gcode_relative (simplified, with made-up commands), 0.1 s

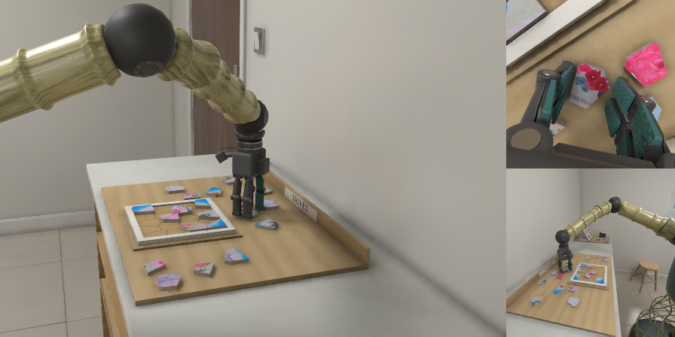R 834 -76 834, 0 0 -100, 75 67 0, 51. Camera 365 -1326 1342, 34 89 -29, 94 -35 2

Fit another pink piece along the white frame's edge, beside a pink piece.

G91 G1 X0.0 Y0.0 Z0.0 A0.0 B0.0 C0.0 S39.3
